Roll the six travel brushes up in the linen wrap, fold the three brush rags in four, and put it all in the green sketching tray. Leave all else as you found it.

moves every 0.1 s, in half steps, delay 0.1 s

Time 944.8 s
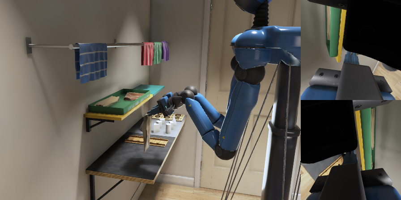C512 R506596624413547517455412512003e618620617 L498596599417547531546588487003e585617530

R494458530501500503500 L494460530501500503500
R493460531501500503500 L493460531501500503500
R495462532501500503500 L495460532501500504500
R496460535501502503500 L496462535
R495460537501502504500 L495462537501500503500
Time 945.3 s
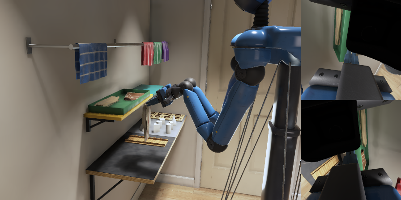C512 R504585632412545517457411512003e608618618 L497585607416545531543589488003e579613541

R495462537501500504500 L495460537501500503500
R495464537 L495462537501500504500
R494464536501500503500 L494466536501500504500
R492468533502500505500 L492468533501500504500
R489472530502500505500 L489472530502502505500
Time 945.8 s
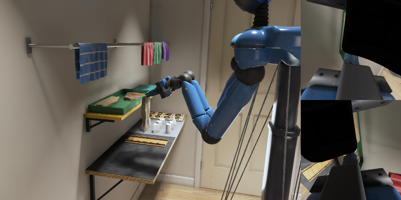C512 R502574643411542518460409511003e598616623 L495575618415542531541591489003e574607552

R486476527501500504500 L485476529502502505500
R482478526501500504500 L480478525502500505500
R476480525502500505500 L476480525502500505500
R470482525502500507500 L472484524501500504500
R468484525502500507500 L469484523502500507500
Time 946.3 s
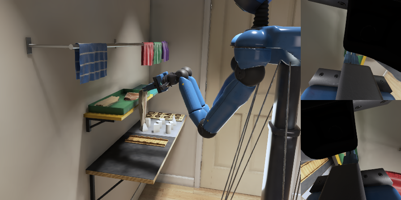C512 R498568651409538518464407510003e592613627 L490568626413538532536593490003e570603559

R467488520502500507500 L467488520502500507500
R467492514502500507500 L467490516502500507500
R468494512502500507500 L468494512502500507500
R469498508502500507500 L469498508502500505500
R471500509502502505500 L472500507502500505500
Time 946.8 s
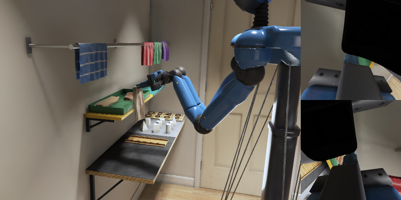C512 R487565656407531518470405508003e587611630 L480565631411532532530595491003e565598562

R471500509502502505500 L472502507502500507500
R472500507502500507500 L469502508502500507500
R472502507502500507500 L471502509
R472502507502500505500 L474500508501502504500
R472500507502500505500 L474500508502500507500
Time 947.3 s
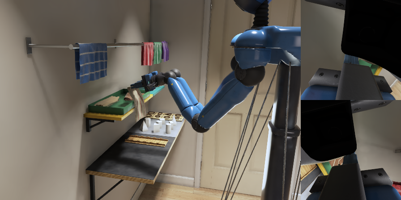C512 R480566658405526520475403507003e586610630 L472566633409527532526596493003e563597562

R475502506501500504500 L473502505502500505500
R475502506501500504500 L475502506502500505500
R474502508502500507500 L476502508502500505500
R474502508 L474504508501500504500
R476502506501500504500 L475504506501500504500
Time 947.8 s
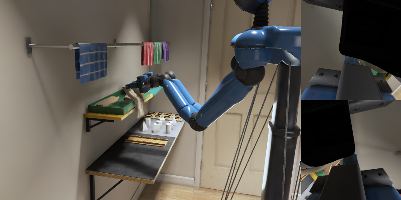C512 R472566660404521520479402505003e583609631 L465567636408522533521598494003e560596562

R476502506502500505500 L476502506502500505500
R476502506502500505500 L476502506502500505500
R476502506501500504500 L476502506501502504500
R476502506501500504500 L476502506501502504500
R476502506 L475502506501500504500
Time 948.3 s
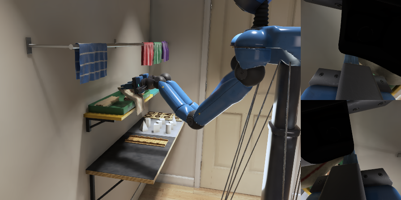C512 R465567663403517520484401504003e580607632 L457568638407517534517598495003e557593563

R475502506501500503500 L475502506
R472502507501500503500 L474502508501500503500
R472500507501500504500 L473500510501500503500
R474500508 L472502507501500503500
R474500508501500503500 L475500506501500503500
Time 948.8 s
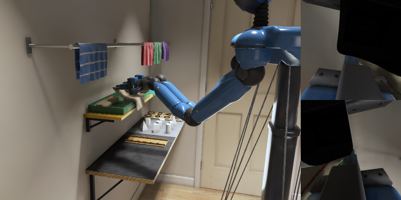C512 R458568664403514520487401504003e577605632 L450568640407515534514599496003e553590564

R476500508 L476500506501500503500
R481502506 L481502506
R486500504501500503500 L486500504499500502500
L493498502
hold
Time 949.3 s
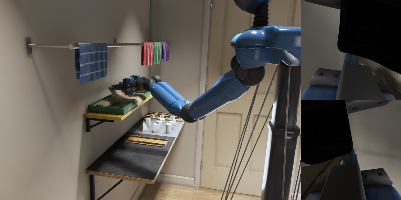C512 R451568666403512520488401503003e574602633 L444569641407513533512599496003e550586565

hold
hold
hold
hold
hold
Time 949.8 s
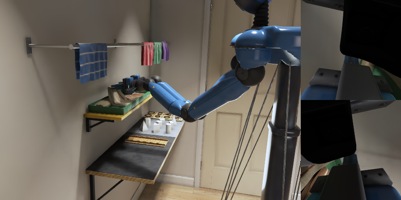C512 R451568666403512520489401503003e574603633 L444569641407513533512599496003e550585565

hold
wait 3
R503502499496500492500 L505502498498500493500
R507506498495500485500 L510506497496500486500
R511508498495500479500 L512506496496500482500
R514510496494500476500 L515508495495500477500
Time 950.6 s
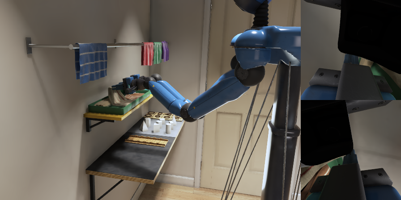C512 R452569666404520520481402505003e573602634 L445570641408520533519598495003e550585566

R516510497492498476500 L517508493494500476500
R517512495492498476500 L519510494492500476500
R517512495494500475500 L520512497494500476500
R519512494494500475500 L521512495494500476500
R522514493492500476500 L522514493492500474500
